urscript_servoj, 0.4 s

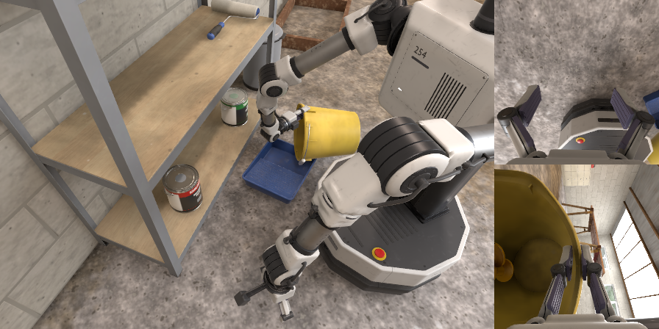R joints 56 23 67 -37 -77 -95, 95 -518 351, -96 -29 3, 3 0 100, 11. L joints 103 -7 77 4 -25 3, 605 188 435, 0 0 -100, 0 -100 0, 96. Torso joints 361. Camera 771 394 1261, -25 -60 -76, -92 39 0
servoj([0.9769, 0.4019, 1.1631, -0.6372, -1.3446, -1.6613]) # right
rq_move(225) # right
servoj([1.7913, -0.1232, 1.3448, 0.0668, -0.4435, 0.0588]) # left
rq_move(0) # left
set_torso([0.361])

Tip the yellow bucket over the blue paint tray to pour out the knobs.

servoj([0.9652, 0.3944, 1.1614, -0.6367, -1.3646, -1.6812]) # right
rq_move(255) # right
servoj([1.7908, -0.1228, 1.3445, 0.0674, -0.4431, 0.0579]) # left
